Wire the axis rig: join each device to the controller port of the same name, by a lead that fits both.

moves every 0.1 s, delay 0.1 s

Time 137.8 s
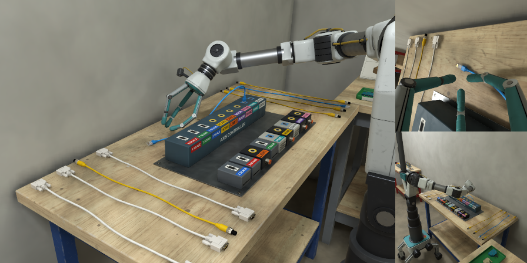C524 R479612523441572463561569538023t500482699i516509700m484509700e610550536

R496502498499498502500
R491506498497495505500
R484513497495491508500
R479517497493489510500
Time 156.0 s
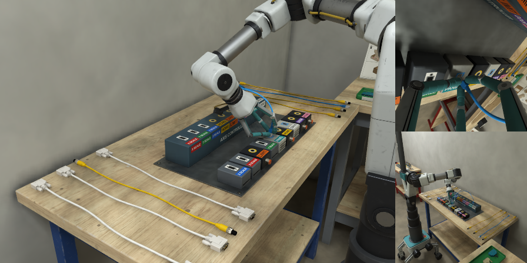C524 R560612509560570537548430553009t500494700i511509702m489506705e578514527

R504496503486503519500
R505495503485504519500e566492522
R505495503484503520500e569498519
R504495503484504520500e571501516
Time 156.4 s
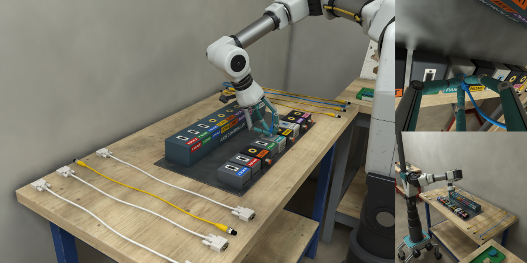C524 R561612510545586523563451561009t500494700i511508702m489506705e594511534

R504495503484504520500
R505496503484504519500
R505496504484503519500
R505497504484503518500
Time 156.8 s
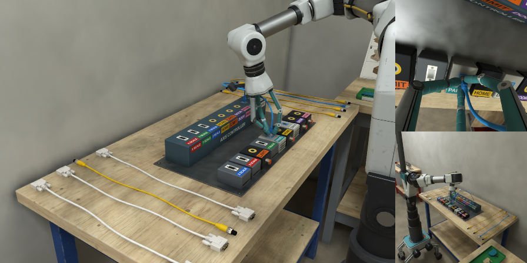C524 R561612510527596506573476564008t500494700i511507702m489506705e616512538

R505498503486503517500
R504500502489502512500
R502502500493501508500
hold
